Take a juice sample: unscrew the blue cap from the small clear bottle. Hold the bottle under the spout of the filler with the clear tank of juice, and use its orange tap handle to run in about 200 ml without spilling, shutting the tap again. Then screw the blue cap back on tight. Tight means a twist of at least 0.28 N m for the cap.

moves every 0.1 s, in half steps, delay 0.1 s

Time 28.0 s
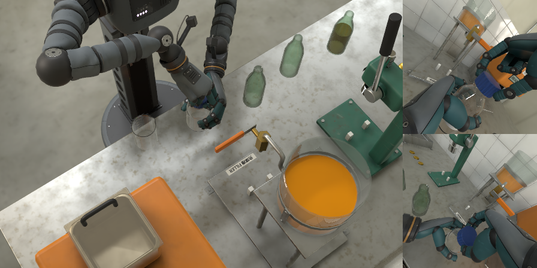C565 R502810420499600500590501457039t514519624i525572625m507573625r490543556l478542551e421746401 L500830416431521431429500570049t515491624i522428625m504426625r487422622l473420609e523835532

R500498502500426500500
R500498502500436498500
R500498502500464498500
R500500502500488500500t504534489
Rt504530491i497485496m499484494
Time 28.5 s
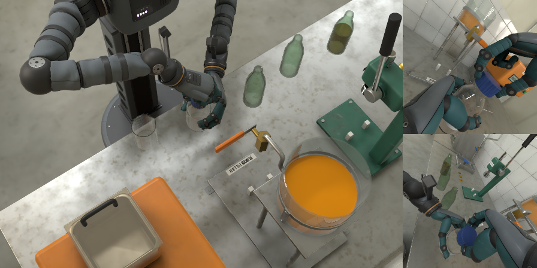C565 R502810420500600500600500501039t514519624i525572625m507573625r490543556l478542551e415751400 L500829416431521430429500570049t515491624i522428625m504426625r487422622l473420609e523835531

Rt504524494i498488498m499487496
hold
hold
Rt502525494i498487497
hold
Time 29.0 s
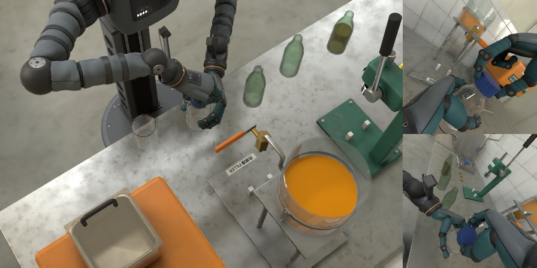C565 R502810420500600500600500501039t516519624i524573626m506573625r490543556l478542551e415751400 L500829416431521430429500570049t515491624i522428625m504426625r487422622l473420609e523835531

hold
R499482504
R496462501
R481450493500502500500
R468452487500506500500
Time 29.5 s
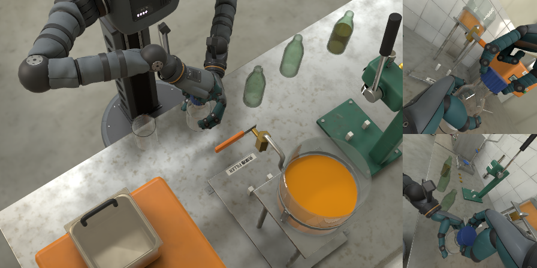C565 R501804419500600500600500500039t516519624i524573626m506573625r490543556l478542551e412750401 L500829416431520430429500570049t515491624i522428625m504426625r487422622l473420609e523835531

R475470492t500525494 Lt501467495i499519496m500514495r501506499l501505501e521492495
R490490499 Le539486494
Le544482492
Ll501503500e542480492
R499500504t502525494 Le540480490
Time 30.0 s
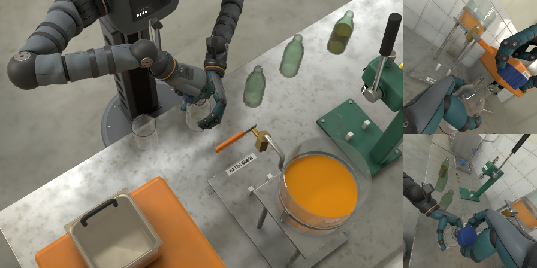C565 R498800417500600500600500498039t515519624i524572625m506573625r490543556l478542551e409749402 L500829416431521430429500570049t515491624i521428625m504426625r488422622l473420609e531831530

Le540480488
Le538478487
R496498501 Le537478485
R470502487500504500500e469506507 L509500493500494500500
R436508470500510500500 L523498483500486500500e498504484
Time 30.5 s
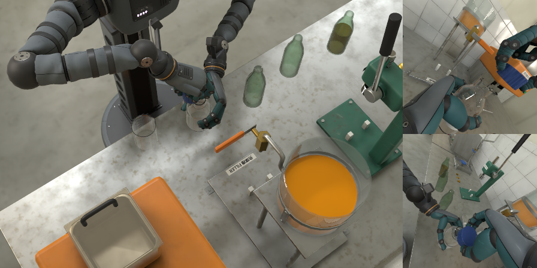C565 R495800416500600500600500497039t515519624i524573625m506573625r490543556l478542551e405750402 L501829415433520429428500569049t515491624i521428625m504426625r488422622l473420609e539827528

R432530466500516500500 L530498472500478500500
R452558469498518500500 L540498461500472498500
R489576478500518502500 L551498455502468500500
R522584489500516502500 L556498450500464500500e461526452
R537586495500514500500t503528492i499486497m500486495 L558500450500462500500e456524445
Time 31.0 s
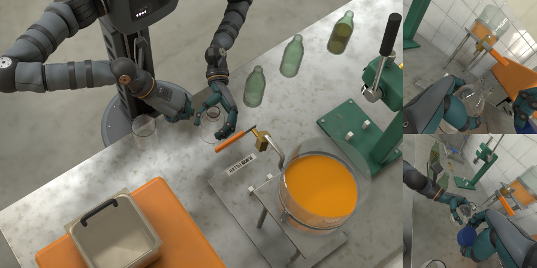C565 R487816409500600500598500481039t515519624i524573625m506573625r490543556l478542551e398758402 L513829403454521414412500547049t515491624i521428625m504426625r488422622l473420609e531833519

R537586497498514500500t503532490i498484496m500484494 L558498450500464500500e456520441
R537586497498514500500t504535489i498483496m499483494 L559498446500468500500e465510434
R537586497500512500500 L561500440500472500500e484498429
R533582497500512498500 L559500444500476500500e494490432
R527578498498512498500i498482495 L554500451500480500500e493488440
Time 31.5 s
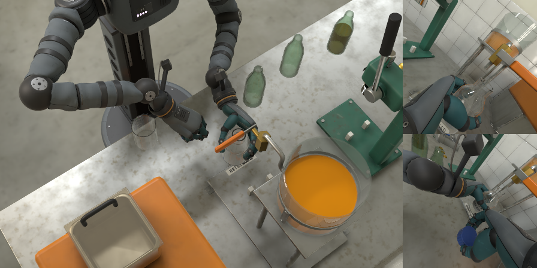C565 R497840407499600501595501469039t515519624i524573626m505573625r490543556l478542551e413768396 L531830386480521404402500520049t515491624i521428625m504426625r488422622l473420609e524835502

R516568500 L542500460500484498500e491488448
R508560501 L533498468500488498500
R504550503t503533490i498483496 L526498477500490500500
R501538504t502524494i498488497m501487496 L518498487500492500500
R499526504 L509498493
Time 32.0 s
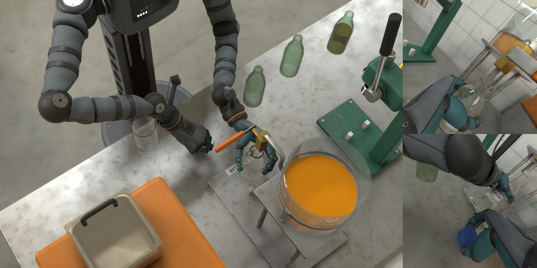C565 R499856407500600500594500467039t515519624i524572625m506573625r490543556l478542551e419779396 L540830377491521403400500509049t515491624i521428625m504426625r488422622l473420609e521832492

R500518502
Rt502525494
hold
hold
R500500502
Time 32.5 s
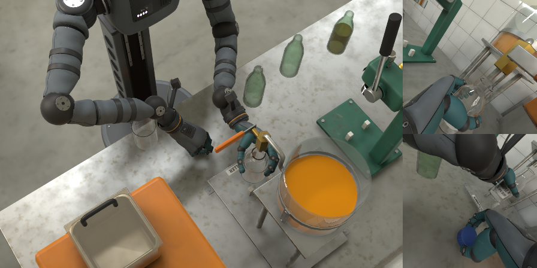C565 R499859407500600500594500467039t515518624i524572625m507573625r490543556l478542551e419780396 L541830377492521403400501509049t515491624i521428625m504426625r488422622l473420609e521832491

hold
L503498505
Li499520495l500503500
hold
hold
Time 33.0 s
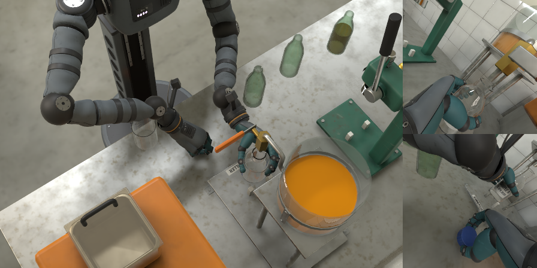C565 R499859406500600500594500467039t515518624i524572625m507573625r490543556l478542551e419780396 L541830377492521403400500509049t515491624i521428625m504426625r488423622l473420609e522832492

Rt501516497i499493499m500492498
Rt500503500i500499500m500499500
Rt500499500i500501500m500501500
Rt500499500i500501500m500501500
Rt500499500i500502500m500502500
Rt500498500i500503500m500502500
Rt500494500i500508500m500508500r500498502l500499502
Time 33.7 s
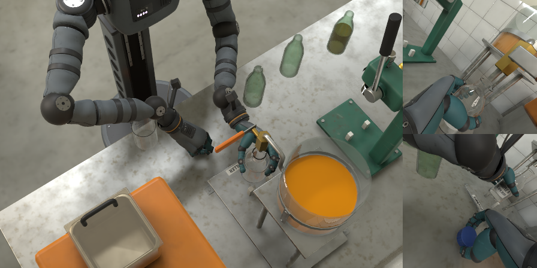C565 R499859406500600500594500467045t515516625i524575626m507575626r490543556l478542551e419780396 L541830377492521403400501509049t515491624i521428625m504426625r488423622l473420609e522832492

Rt500491500i500510500m500510500r500499504
Rt500493500r500498507l501498505
Rt500497500l501497504
Rr500499503l501498505
Rr500500502l501499504
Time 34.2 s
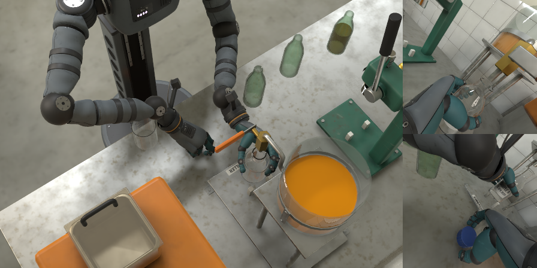C565 R499859406500600500594500467063t515508625i524585626m507585626r490541562l478539556e419780396 L541830377492521403400501509049t515491624i521428625m504426625r488423622l473420609e522832492

R499492504r500500502l500500503
R499474504
R500454502r500500502l500500501
R500436502
R500424502498504498500
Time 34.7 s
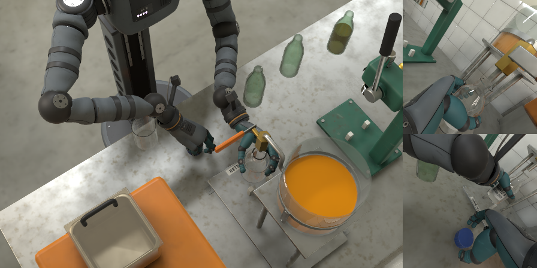C565 R499852406500600500594500466062t515508625i524585626m507585626r490541565l478539560e417775396 L541830377492521403400501509049t515491624i521428625m504426625r488423622l473420609e522832492

R500418502492512489500
R499414504487518482500
R499414504483520479500e481478503
R502414502483520479500
R502416500483520479500
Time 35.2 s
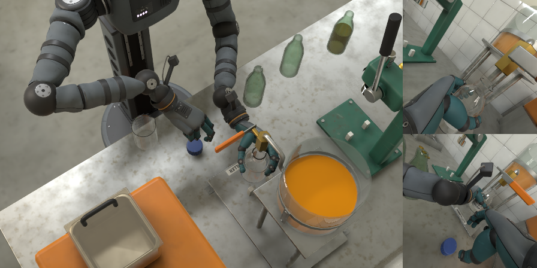C565 R500828406513598488588483455062t515508625i524585626m507585626r490541566l478539560e411768397 L541830377492521403400501509049t515491624i521428625m504426625r488423622l473420609e522832492

R502416502483520479500
R502414502483520479500 Lt499467495r500506498l501504501
R504416501483520479500
R507422497485520480500
R512428490485520480500e526472502 Ll501502500
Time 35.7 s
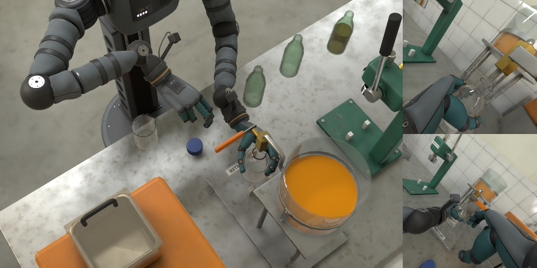C565 R501805404529591469571458444062t515508625i524585626m507585626r490541566l478539560e413762397 L541830377492521403400501509049t515491624i520428625m504426625r488423621l473420609e521832492

R519436479483520479500
R527446470483518479500
R530458464485518482500
R530468464486516484500
R529476466488514486500
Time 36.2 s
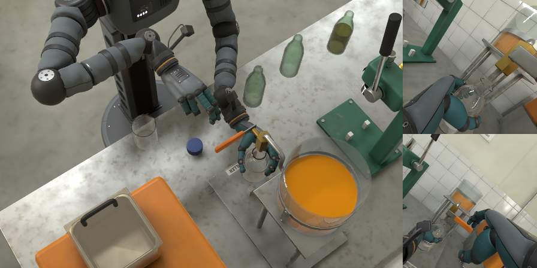C565 R508789396537578450551438440062t515508625i524585626m507585626r490541566l478539560e422758397 L541830377492521403400500509049t515491624i520428625m504426625r487422621l473419609e522832492

R524482471490512488500
R520486477491508491500
R513490484495506493500
R505496495
hold
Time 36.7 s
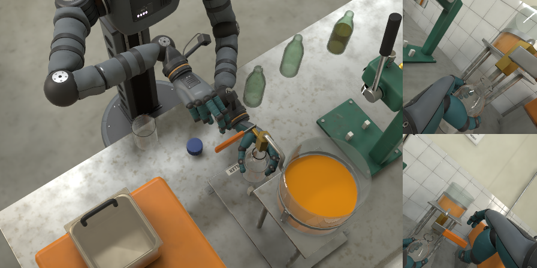C565 R513785388539571442540430441062t515508625i524585626m507585626r490541566l478539560e427759397 L541830377492521403400501509049t515491624i520428625m504426625r487422621l473419609e522832492

hold
hold
Lt501467496r500506499l500502500
R501498504
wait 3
R509514491t500503500i500496500m500495500e509480505
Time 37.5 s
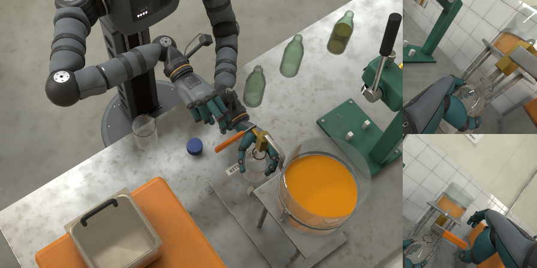C565 R513785388539571442540430441062t515508625i524585626m507585626r490541566l478539560e427759397 L541830377492521403400501509050t515491624i520428625m504426625r487422621l472419609e522832492

R517530480t500509500i500490500m500490500e518454513
R520534477500498500500t500511500i500488500m500488500e524448518
R520534477t500511500i500488500m500488500e531450521
R515528482t500509500i499494500m500494500e535458521
R510518487t500503500i500496500m500496500e528472516
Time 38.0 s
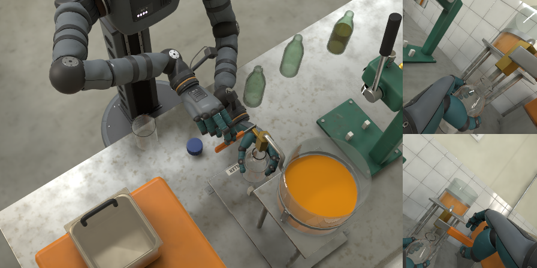C565 R518793382540571442541430442038t515519625i524572626m507572626r490541566l478539560e434746402 L541830377492521403400501509050t515491624i520428625m504426625r487422621l472419609e521832492

R503508494t500504500i500498500e517488509
R500502500t500503499i500497499m500497499e508498503
Rt500502500i500499500m500500499e504502501
hold
Rt500502500i500498500m500498500
